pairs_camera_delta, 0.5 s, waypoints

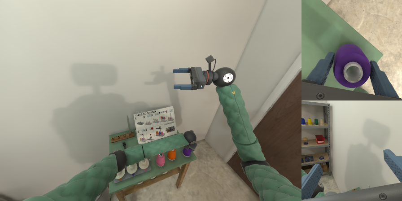R 123 -108 490, -99 -2 16, 12 -77 62, 110. L 321 405 860, 21 69 70, 73 37 -58, 62. Camera 886, 0 -84 -54

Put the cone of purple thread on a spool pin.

R: position x=+0 y=+0 z=+0 rotation rx=+0.0 ry=+0.0 rz=-0.1 | L: position x=+0 y=+0 z=+0 rotation rx=+0.2 ry=-0.1 rz=+0.1 grip=-11
